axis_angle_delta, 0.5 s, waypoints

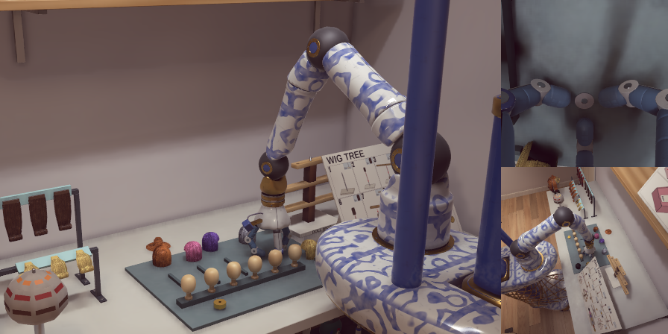R 486 27 15, 0 0 -100, 94 -34 0, 31, tips 0 -23 133, 20 12 133, -20 12 132. Base. Camera -736 963 747, 78 -55 -30, -58 -82 1

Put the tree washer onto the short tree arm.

position: 0.0 0.0 -0.8; rotation: -0.29 -0.90 0.34 0.1; gripper: 2.2; thumb: 0.0 0.4 0.0; index: -0.4 -0.2 0.0; middle: 0.4 -0.3 0.0
base: 0.0 0.0 0.0
